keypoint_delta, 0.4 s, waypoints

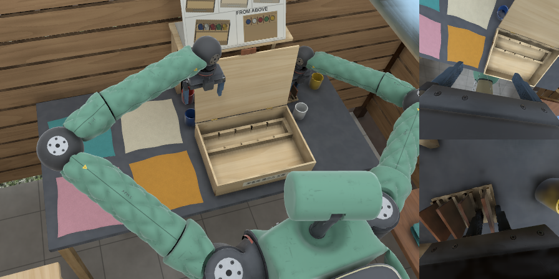R 493 1405 1251, 0 100 0, 92 0 39, 28. L 50 1045 875, 0 100 0, 94 0 35, 110. Base. Camera 1450, 6 83 55, 100 -7 0

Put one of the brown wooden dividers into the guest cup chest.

R500500500526500510475500489 L500500500 B500500500
